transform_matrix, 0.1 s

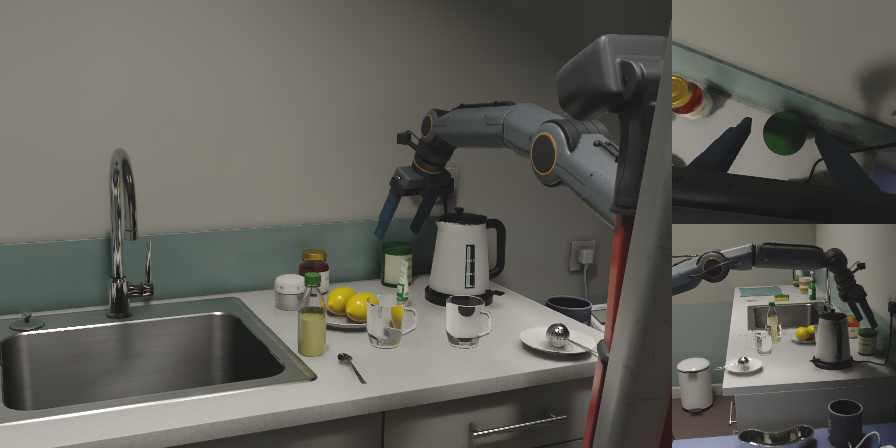R 883 451 130, 36 32 -87, 67 -74 0, 95. Camera -905 429 513, 97 9 -20, 10 -100 2
matrix: 0.646 0.672 0.362 0.883 0.588 -0.740 0.325 0.451 0.486 0.003 -0.874 0.130; gripper: 0.095

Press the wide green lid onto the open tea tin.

matrix: 0.647 0.672 0.361 0.858 0.589 -0.740 0.324 0.452 0.485 0.003 -0.875 0.168
